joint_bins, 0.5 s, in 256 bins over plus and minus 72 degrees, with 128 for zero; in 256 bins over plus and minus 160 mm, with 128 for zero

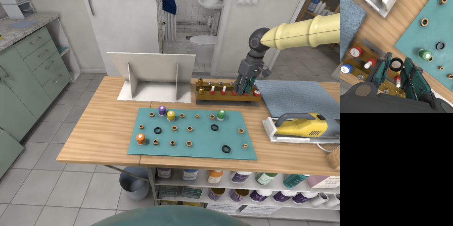R joints 135 45 29 100 -61 -64 15, 746 -375 137, -1 0 -100, -28 96 0, 33. Torso joints 652. Base. Camera 131 -4 622, 70 -3 -72, -4 -100 0

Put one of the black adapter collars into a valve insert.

116 120 131 96 141 122 134 53 128 128 128 128
